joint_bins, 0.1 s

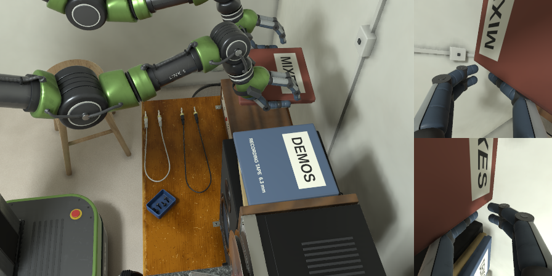R joints -16 51 50 -12 -85 16, 872 -57 455, 85 -8 -51, 52 8 85, 17, tips 0 -18 146, 12 17 146, -12 17 146. L joints -3 49 55 8 -84 -1, 885 154 454, 85 -15 -51, -53 -7 -85, 18, tips 0 18 146, 12 -17 147, -12 -17 147. Torso joints 667. Camera 574 -789 1291, 7 60 -79, 99 -12 0

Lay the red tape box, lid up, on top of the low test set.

128 128 125 128 131 129 33 128 128 128 128 128 128 128 128 128 128 128 125 128 131 128 37 128 128 128 128 128 128 128 128 128 128
